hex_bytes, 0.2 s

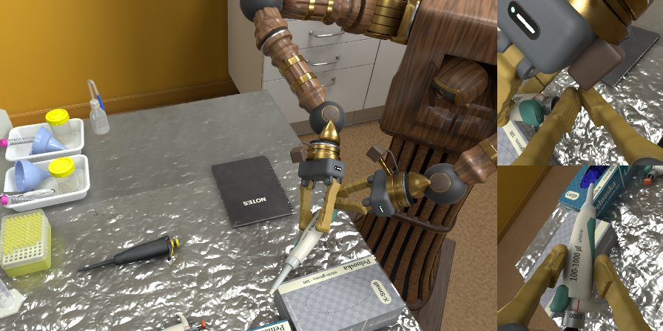R 139 634 507, -14 57 -81, -55 64 54, 30. L 182 635 572, -81 52 28, 33 0 94, 0. Camera 788, 2 69 72, 100 -2 0

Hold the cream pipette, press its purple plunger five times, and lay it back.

800800800800800800FF47FD7F27FE800800800FFF
